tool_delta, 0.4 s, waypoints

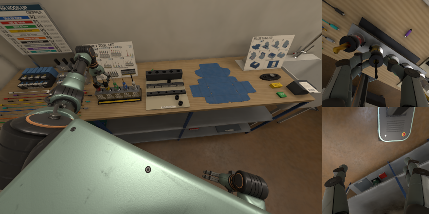R 308 690 -18, 0 100 1, -91 0 42, 126, tips 0 -75 146, 12 74 147, -12 74 147. L -420 568 585, 0 100 0, 81 0 58, 26, tips 0 25 145, 12 -18 146, -12 -19 146. Base. Head 24 57. Camera 738, 0 84 55, 100 0 0

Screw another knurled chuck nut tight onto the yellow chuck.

R500500500t500500500i500500500m500500500 L502502501499500577485t500476490i500517493m500520492 B500500500 E500500
